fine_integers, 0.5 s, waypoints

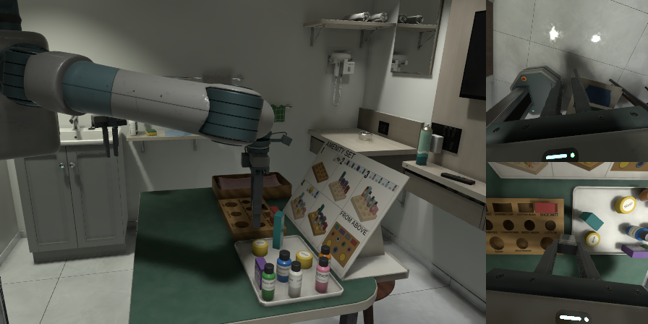R 579 -349 113, 0 0 -100, -50 -87 0, 39. L 380 375 133, 0 0 -100, 100 4 0, 22. Base. Camera -16 -1094 525, 57 77 -28, 81 -59 2
57896,-34949,11327,30335,-8091,-15,3871,38014,37542,13262,-21762,-22637,60,2156,0,0,0

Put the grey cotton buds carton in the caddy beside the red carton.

65509,-27736,10701,30780,-6159,18,3538,38021,37569,13245,-21769,-22643,77,2156,0,-7,-1
